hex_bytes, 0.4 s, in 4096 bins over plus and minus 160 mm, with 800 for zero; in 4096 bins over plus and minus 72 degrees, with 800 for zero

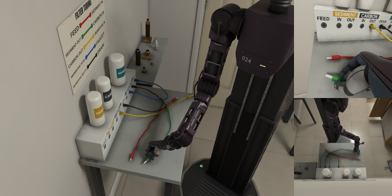R 11 1006 718, -39 84 -38, -66 3 75, 3, tips 13 28 104, 14 50 105, 6 37 55, -8 33 49, -18 33 45. Base. Camera 1851, 0 67 75, 100 0 0

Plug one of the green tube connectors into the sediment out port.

8906DE7E38837FC7DDFFF80080080080080080080080E7ED80180C7F87FB80E7F5800800800
